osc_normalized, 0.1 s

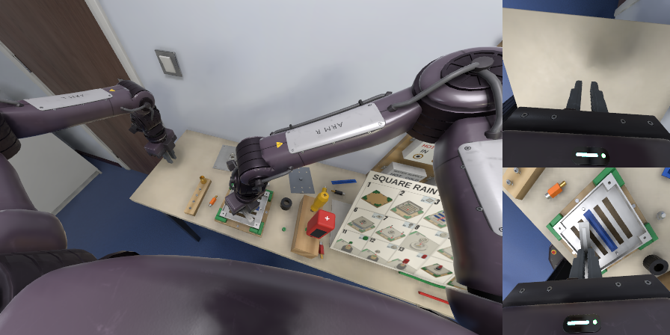R 341 78 97, 6 14 -99, 72 -69 -6, 5. L 510 415 82, 0 0 -100, 99 -17 0, 14. Base. Camera 128 15 631, 58 9 -81, 16 -99 0

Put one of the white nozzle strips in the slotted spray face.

[0.027, 0.000, -0.024, -0.007, -0.006, 0.101, 0.99, 0.000, 0.000, 0.000, 0.000, 0.000, 0.000, 0.74, 0.000, 0.000, 0.000]
